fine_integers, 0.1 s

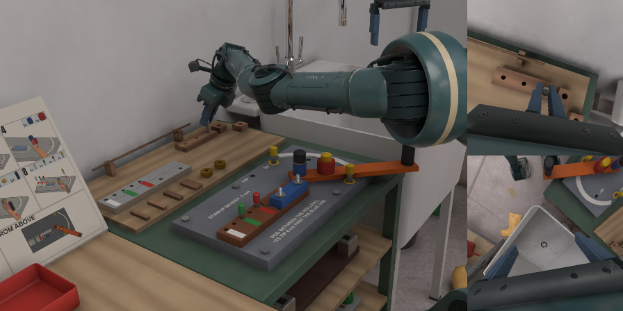R 481 1 264, 0 0 -100, 0 100 0, 110. L 695 436 40, 34 30 -89, 68 -74 1, 12. Base. Camera -681 700 581, 88 -21 -42, -26 -97 -5
48056,138,26444,5,31415,12,11000,69476,43556,3950,-27068,-10587,-6634,1235,0,0,0

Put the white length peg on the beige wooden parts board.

48053,145,26448,4,31414,11,11000,69475,43556,3250,-27071,-10592,-6642,17,5,3,0
